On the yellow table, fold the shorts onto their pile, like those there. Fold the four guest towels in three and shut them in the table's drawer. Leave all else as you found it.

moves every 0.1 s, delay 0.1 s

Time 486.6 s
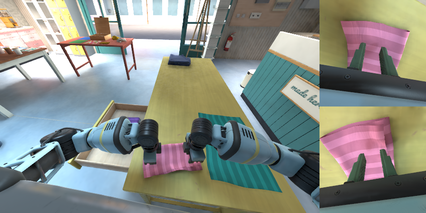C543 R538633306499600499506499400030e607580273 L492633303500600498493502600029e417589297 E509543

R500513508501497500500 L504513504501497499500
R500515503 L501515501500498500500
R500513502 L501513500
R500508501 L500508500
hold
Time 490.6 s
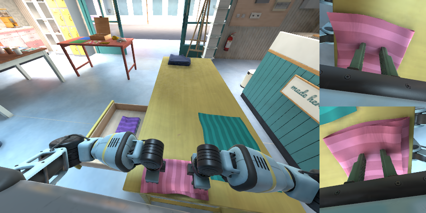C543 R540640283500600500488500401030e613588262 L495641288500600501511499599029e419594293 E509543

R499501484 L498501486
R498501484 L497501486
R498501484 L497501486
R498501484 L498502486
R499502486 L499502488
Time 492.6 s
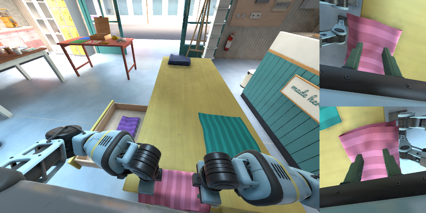C543 R541631274500600500488500401040e616586260 L491631280500600500511500599040e417585299 E509543

L499499501
hold
L500500500
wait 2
B493499500
B482499501
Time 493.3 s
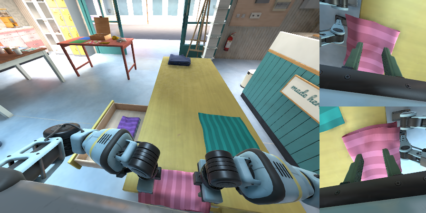C543 R542630274500600499488499401040e617585259 L491631280500600500511500599040e417584298 E509543

B470498501
B458497501
B449496502
B442495502
R500500499 B438495502
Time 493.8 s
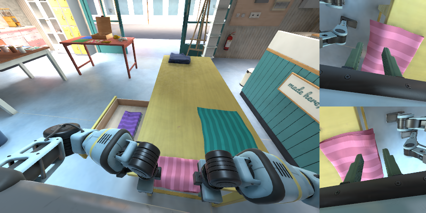C543 R542630274500600499488499401040e616585256 L491631280500600500511500599040e417584295 E509543

B437495502
B439495502
B443496502
B450496502
B459497502
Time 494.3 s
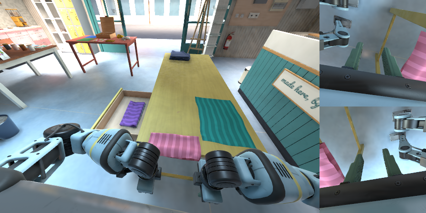C542 R542630274500600500488500401040e616586258 L491631280500600500511500599040e417584297 E509543

B469498501
B482499501
hold
hold
hold
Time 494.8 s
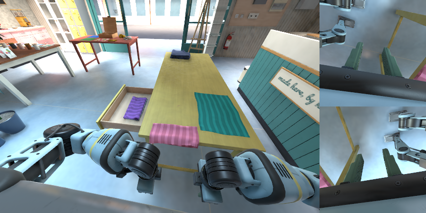C542 R542630274500600500488500401040e617586261 L491631280500600500511500599040e417584300 E509543

hold
hold
hold
hold
R500500501500500500520 L500500501500500500520
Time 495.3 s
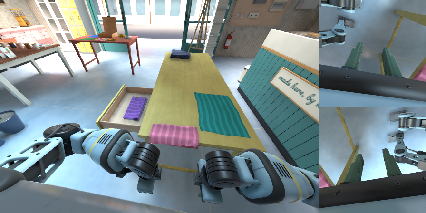C542 R542630274500600500488500401040e617586260 L491631280500600500511500599040e417584299 E509543

R501502504503500500500 L500502505503500500500
R502504509507500499500 L499504510507500499500
R503506514512500498500 L498506516512500498500
R504507519515500498500 L498507520515501498500
R504508520516501498500 L498507522516501498500
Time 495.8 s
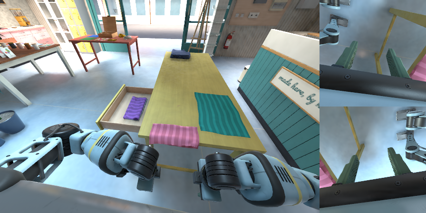C543 R543633279502599513488513402060e617586259 L490633286502599513511486598060e416584299 E509543

R504508519516501498500 L498507522516500498500
R504507519516501498500 L498507521516500497500
R504507519516500498500 L499507519515500497500
R504507518516500498500 L499507518515500498500
R504507517516501498500 L499507518516501498500
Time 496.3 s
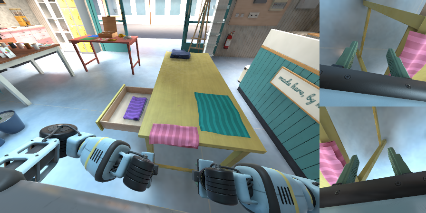C543 R545637290506591542489542410060e618588256 L489637297506591542511458590060e413585298 E509543

R503506516516501498500 L499506517516501498500
R503505515516500498520 L499505516516500498520
R503505514517500498500 L500505514516500498500e503504499
R503505513517500498500 L500506513516500497500e503504498
R502506513516500498500 L501505513516500497500
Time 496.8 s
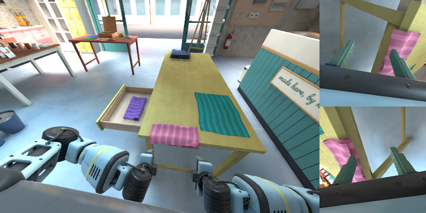C543 R547640298510573567490568427080e617592252 L489640306509573567510432573080e413587296 E509543

R501505513516500498500 L501505513516500498500
R502505512516500498500e496507498 L500505512516500498500
R502504512516500498500 L500504512516500497500
R501503512516500498500 L501504511516499497500
R501504510516500498500 L502504510515499498500
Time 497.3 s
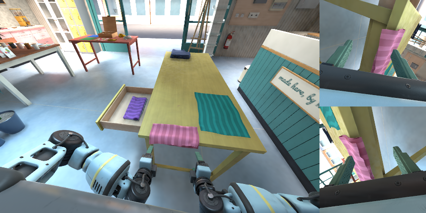C543 R548643305512549586493587452080e615597250 L489643313512549586507413548080e416592294 E509543

R502504509516500498500 L502504510515500498500
R502504509516500498500 L502504510516500497500e503515488
R501504509516500498500 L502504509516500497500e500519484
R501503508516500497500 L501504507516500498500e501519483
R500504506515500497500 L502503506516500498500e503518484
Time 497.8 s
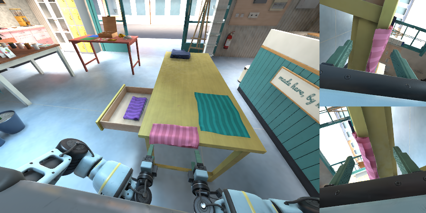C543 R549645310513517598498599483080e610602249 L490645319513517598502401517080e418601288 E509543

R501503506515500498500 L503503505515500497500e505517484
R500503504512500499500 L502503504512500498500e505514487
R500502503509500499500 L501501503509500499500e504509491
L501501501505500499500
hold
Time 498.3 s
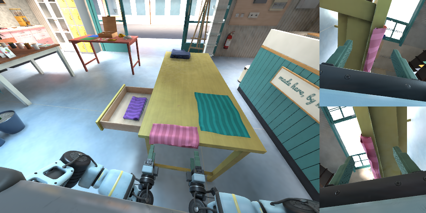C543 R549646312513497599500600503080e605606249 L491646321514497599500400497080e421607282 E509543

R500500500500500500500
hold
R500500501500500500495 L499500501500500500495
R500499504 L500499504
R501499508 L500499508
R501498513 L501498513
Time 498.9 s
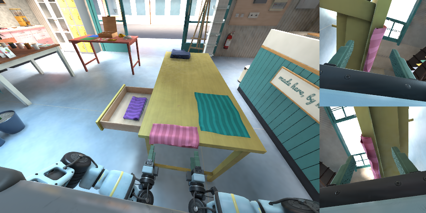C543 R549646314513497599500600503075e605606250 L491646322514496599499400497075e421606282 E509543

R501497516e498496509 L501497517500500501500
R501496517e498495510 L501496517
R502495517501500499500 L501496516
R503493516 L502494517501500500500
R502493515502500500500 L502493516502500500500
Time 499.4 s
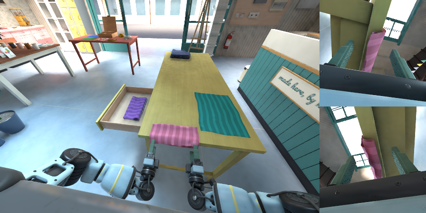C543 R550644322514496599501600504075e604603254 L492644331514496599500400496075e421604285 E509543

R502493513 L502493512502500499500
R501495509502500500500 L501495508502500499500
R501497504 L501497504
hold
hold
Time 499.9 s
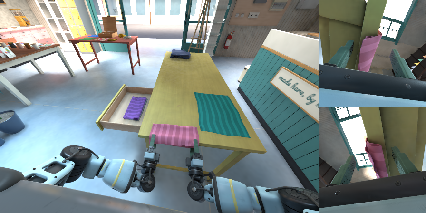C543 R550641327514493599501600507075e604602255 L492641335513493599499400493075e421603286 E509543

L500500500
R500500500500500500495 L500500500500500500495
R500499500 L500498500
R500497500500500500487 L500496500500500500488
R501495500 L500495501
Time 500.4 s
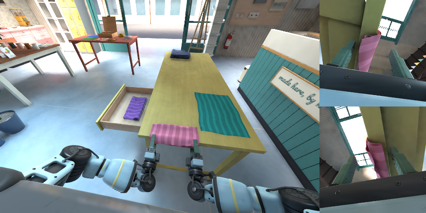C543 R550641327514493599501600507058e604602255 L492640335513493599499400493058e421602287 E509543

R501495500500501499486 L500495500500501500485
R500495499499501499500 L499495499
R498496497499500500500 L499496497499500501500
R499497496499500501482 L500497496498500500482
R499498497498500501500 L500499498498500500500
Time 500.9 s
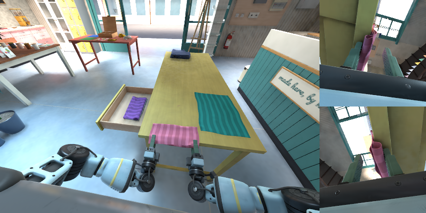C543 R550638326514494599501600506030e606601255 L492638334514495599499400495030e419601287 E509543

R500499500498500500500 L500499500498500500500
Le501497503
L500500500
hold
hold
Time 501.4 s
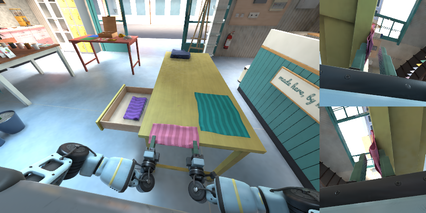C543 R550638326514496599501600504026e606601255 L492638334514496599499400497025e419600288 E509543

hold
R500501501498499501492 L500502500499499501489
R500503502497499501474 L500504500498499501474
R501503502498500501500e501497503 L500504500498500500500
R501504501498500500500 L500504500498500500500
hold
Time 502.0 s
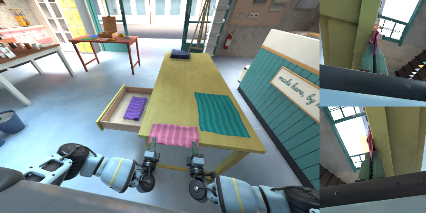C543 R550639327514500599500600500003e607600256 L492640334513500599500400500003e419601287 E509543

R500501500499500500500
hold
hold
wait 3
R500497500497500500500 L500497501497500501500
R500493500494500501500 L500493502494500501500
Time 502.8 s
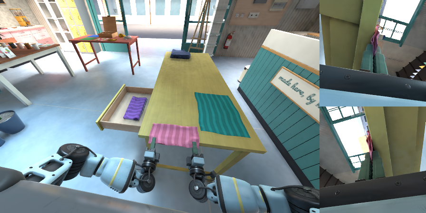C543 R550639327514501599500600499003e607599256 L492640334513500599500400500003e419601288 E509543

R500489501492500501500 L500488502491500501500
R500486502489500501500 L500486502488501502500
R501484502488500502500 L501483503487501502500
R500484502488500502500 L501483504488500502500e492484510
R500485503488500501500 L501484504488500502500e494484510
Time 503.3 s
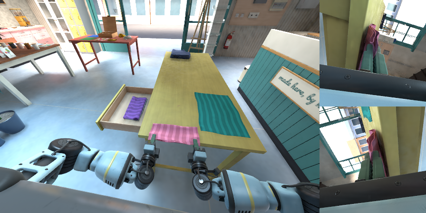C543 R551632328513520597497598480003e613593257 L492632336514521597503402520003e413594292 E509543

R501483504487500502500 L501484505487500502500e494483510
R501484505487500502500 L501484506487500502500
R501484507487500501500 L501484507488500502500
R501484508487500501500 L501484508488500502500
R501483508488500502500e504480512 L501484508487500502500
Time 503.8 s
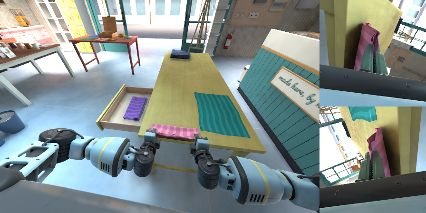C543 R551624331513543589495590457003e617584261 L493624339512543589506410543003e411585297 E509543

R501483505488500502500 L501483505487500502500
R501483502487500502500 L500482502488501502500
R500483500487500502500 L499483500488500502500
R500482498487500502500 L499483498487500502500e501482508
R499481496487500502500 L500482496487500502500e502481508
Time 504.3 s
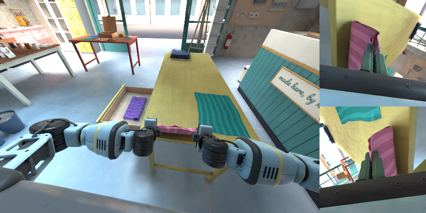C543 R551614332510563577491577437003e618574266 L493614340511564576509423563003e411576301 E509543

R499482495488500501500 L499482495488500502500
R499486495490500501500 L499486495490500502500
R500490495493500501500 L499490496493500501500
R500494497496500501500 L500494498496500501500
hold
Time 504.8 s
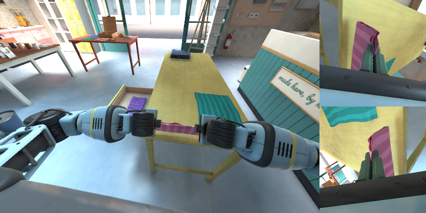C543 R551606330508576564490565424003e618568269 L493606338509577564511436576003e411570304 E509543

L500500500500500500500
hold
hold
hold
hold
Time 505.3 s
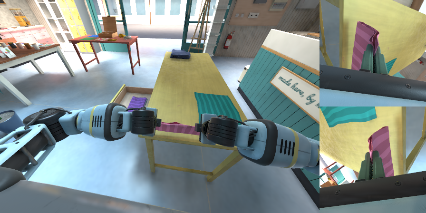C543 R551606330508577564489564424003e618568269 L493606338509577563511436576003e411570304 E509543

hold
hold
hold
hold
hold
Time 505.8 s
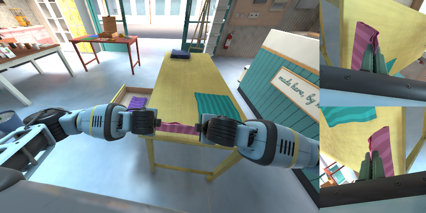C543 R551606330508577564489564424003e618568269 L493606338509577563511436576003e411570304 E509543

B500502499
B500504498
B500507496
B500510494
B499512492
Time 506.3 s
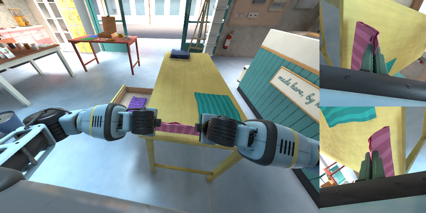C543 R551606330508577564489564424003e618568269 L493606338509577563511436576003e411570304 E509543

B499515491
B499517490
B499519489
B499522487
B498524485
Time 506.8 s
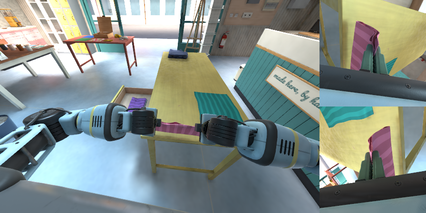C543 R551606330508577564489564424003e617568268 L493606338509577563511436576003e410570304 E509543

B498526484
B499528484
B499530483
B498532481
B498533480
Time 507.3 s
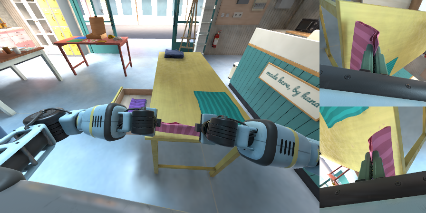C543 R551606330508577564490564424003e617568268 L493606338509577563511436576003e410570304 E509543

B498535479
B498536479
B498537478
B499538477
B499539477
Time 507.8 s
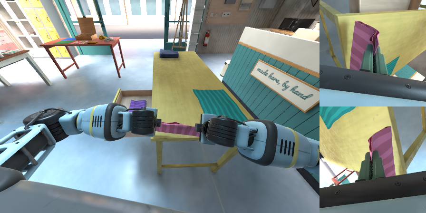C543 R551606330508577564490564424003e617568268 L493606338509577563511436576003e410570305 E509543

B498539477
B498539477
B498539476
B498539477
B498539477
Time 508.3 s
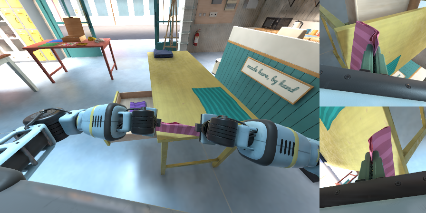C542 R551606330508577564490564424003e617568268 L493606338509577563511436576003e410570305 E509543

B498539477
B498538477
B499537478
B499536479
B498535479
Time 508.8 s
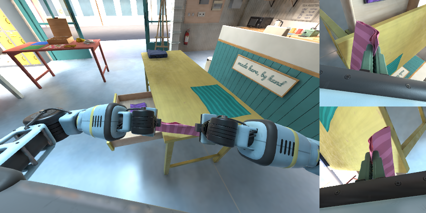C542 R551606330508577564490564424003e617568268 L493606338509577563511436576003e410570305 E509543

B498534480
B498532481
B498530482
B499528483
B499527484
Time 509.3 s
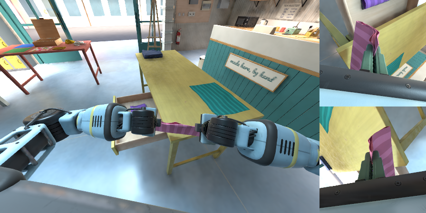C543 R551606330508577564490564424003e617568268 L493606338509577563511436576003e411570305 E509543

B499525485
B499523486
B499521488
B499518489
B499515491
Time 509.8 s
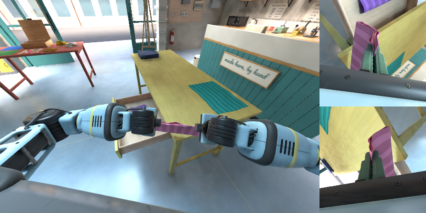C543 R551606330508577564490564424003e618568269 L493606338509577563511436576003e411570304 E509543

B499513492
B499510494
B499508495
B500505497
B500502499
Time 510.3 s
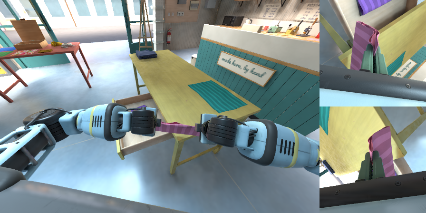C543 R551606330508577564490564424003e618568269 L493606338509577563511436576003e411570304 E509543

B500501499
B499503497
B499506494
B499509492
B499512489
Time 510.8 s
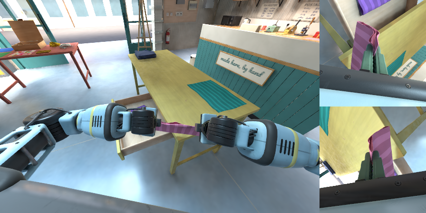C542 R551606330508577564490564424003e618568269 L493606338509577563511436576003e411570304 E508543

B499515486
B498517484
B498519482
B498522479
B498525477
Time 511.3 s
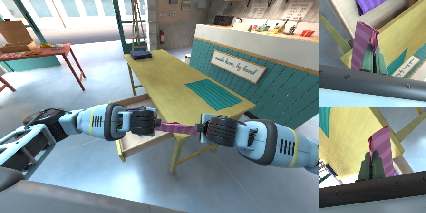C542 R551606330508577564490564424003e617568268 L493606338509577563511436576003e411570305 E509543

B497526475
B497528473
R500500500 B497530471
B497532470
B497534468
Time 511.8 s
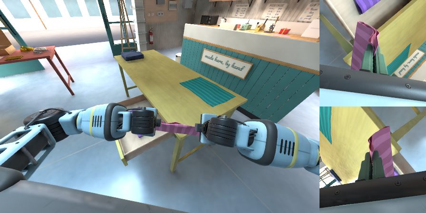C542 R551606330508577564490564424003e618568269 L493606338509577563511436576003e411570304 E509543

B497535466
B497536466
B497538465
B497538464
B497538463
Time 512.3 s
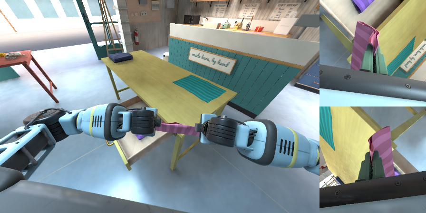C542 R551606330508577564490564424003e617568267 L493606338509577563511436576003e411570305 E509543

B497539463
B496539463
B496539463
B497539463
B497539462
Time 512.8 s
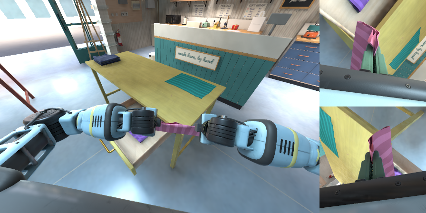C542 R551606330508577564490564424003e617568268 L493606338509577563511436576003e411570305 E509543

L500500501 B497538463
B497537465
B497536466
B497535467
B497534468
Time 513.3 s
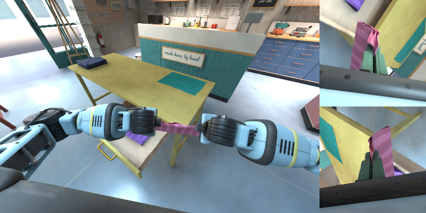C542 R551606330508577564490564424003e617568268 L493606338509577563511436576003e411570305 E509543

B497532469
L500500500 B497531471
B497529473
B497527474
B498524477
